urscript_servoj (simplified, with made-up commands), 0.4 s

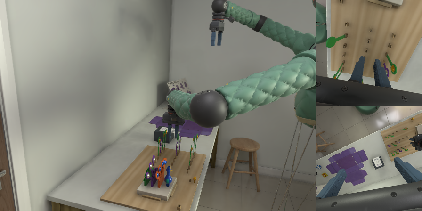R joints 115 42 -90 116 -67 97 -105, 633 -108 663, 0 0 -100, 0 100 0, 110. L joints 66 51 -85 107 71 -80 -22, 720 244 184, 2 -3 -100, 98 19 1, 22. Torso joints 859. Camera 198 1366 688, 46 -84 -26, -87 -49 3
right: servoj([2.0001, 0.7354, -1.5747, 2.0207, -1.1660, 1.6843, -1.8331])
right: rq_move(0)
left: servoj([1.1531, 0.8956, -1.4781, 1.8753, 1.2458, -1.3895, -0.3859])
left: rq_move(204)
set_torso([0.859])

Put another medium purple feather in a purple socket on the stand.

right: servoj([2.0014, 0.7346, -1.5738, 2.0220, -1.1647, 1.6845, -1.8307])
left: servoj([1.1373, 0.7526, -1.5223, 1.8098, 1.1773, -1.3984, -0.2925])
